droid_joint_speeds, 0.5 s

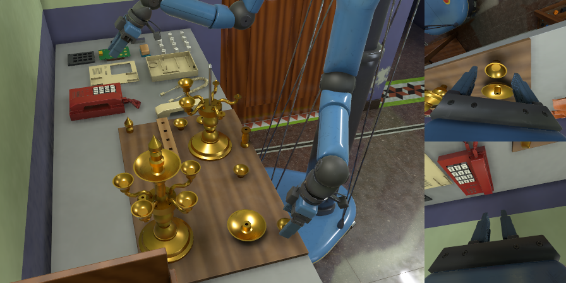R joints 0 17 97 0 -73 0, 675 -216 268, 66 0 -75, 0 100 0, 26. L joints 61 -5 94 20 -90 -91, 304 457 61, 30 -17 -94, 50 87 0, 76. Torso joints 793. Base. Camera 689 1064 955, -20 -72 -66, -96 27 0

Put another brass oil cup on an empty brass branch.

[0.00, 0.00, 0.00, 0.00, 0.00, 0.00, 0.72, -0.01, 0.01, -0.11, 0.00, 0.09, -0.03, 0.61, 0.000, 0.000, 0.000, 0.000]
